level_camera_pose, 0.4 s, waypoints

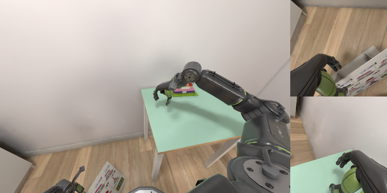R 95 355 415, 1 100 -1, -74 1 67, 54, tips 15 13 124, 24 81 125, 6 81 125, -10 41 66, -21 39 60. L -414 906 112, 45 87 -20, 79 -49 -36, 52, tips 15 -13 124, 24 -80 125, 6 -80 126, -10 -41 66, -22 -39 60. Base. Head -23 38. Camera 1194, 0 62 79, 100 0 0
R524589354501600499426501567054t500500500i500500500m500500500r500500500l500500500 L397727278545587480579451464052t500500500i500500500m500500500r500500500l500500500 B500500500 E500500

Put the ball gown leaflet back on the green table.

R524589354501600500426501567054 L400732277546587482580451465039t500494500i500508500m500509500r500500499
